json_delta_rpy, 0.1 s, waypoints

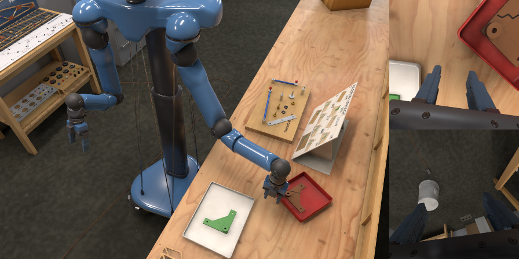R 412 -215 168, 35 0 -94, 28 95 10, 94. L 327 701 65, 0 1 -100, 14 99 1, 44. Base. Camera 1077 661 1286, -62 -26 -74, -35 94 -3

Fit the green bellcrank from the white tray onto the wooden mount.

{"right": {"position": {"x": -0.4, "y": 0.8, "z": -0.6}, "rotation": {"roll": -0.1, "pitch": -0.2, "yaw": 0.0}}, "left": {"position": {"x": 49.1, "y": -45.7, "z": 0.0}, "rotation": {"roll": -0.2, "pitch": -0.1, "yaw": -11.4}}, "base": {"forward": 0.4, "left": -0.4, "turn_left": 0.0}}
